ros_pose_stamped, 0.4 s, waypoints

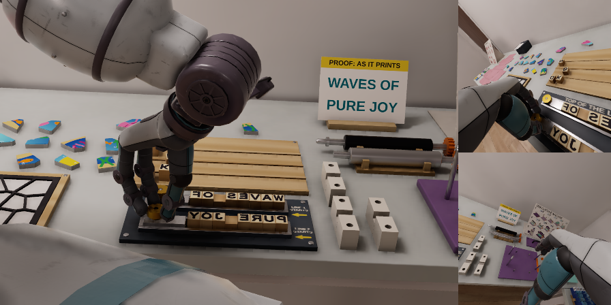R 774 -386 313, 0 0 -100, 100 0 0, 119, tips 21 -14 152, 30 130 154, 6 130 155. L 682 80 47, 0 0 -100, -23 -97 0, 16, tips 22 -38 154, 34 -75 155, 9 -76 155. Camera 26 -273 502, 84 32 -45, 37 -93 5
right_pose: {position: {x: 0.7738, y: -0.3857, z: 0.3133}, orientation: {x: 0.707, y: 0.707, z: 0.000, w: 0.000}}
right_gripper: {position: 0.1190}
right_thumb: {thumb_x: 0.0213, thumb_y: -0.0136, thumb_z: 0.1519}
right_index: {index_x: 0.0300, index_y: 0.1296, index_z: 0.1536}
right_middle: {middle_x: 0.0057, middle_y: 0.1303, middle_z: 0.1545}
left_pose: {position: {x: 0.6820, y: 0.0804, z: 0.0475}, orientation: {x: -0.993, y: 0.117, z: -0.002, w: 0.001}}
left_gripper: {position: 0.0165}
left_thumb: {thumb_x: 0.0218, thumb_y: -0.0384, thumb_z: 0.1537}
left_index: {index_x: 0.0340, index_y: -0.0746, index_z: 0.1547}
left_middle: {middle_x: 0.0091, middle_y: -0.0761, middle_z: 0.1551}

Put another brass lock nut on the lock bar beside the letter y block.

right_pose: {position: {x: 0.7740, y: -0.3855, z: 0.3132}, orientation: {x: 0.707, y: 0.707, z: 0.000, w: 0.000}}
right_thumb: {thumb_x: 0.0212, thumb_y: -0.0135, thumb_z: 0.1519}
left_pose: {position: {x: 0.6825, y: 0.0811, z: 0.0438}, orientation: {x: -0.939, y: 0.343, z: -0.001, w: -0.003}}
left_gripper: {position: 0.0008}
left_thumb: {thumb_x: 0.0228, thumb_y: -0.0575, thumb_z: 0.1487}
left_index: {index_x: 0.0317, index_y: -0.0644, index_z: 0.1514}
left_middle: {middle_x: 0.0081, middle_y: -0.0651, middle_z: 0.1511}
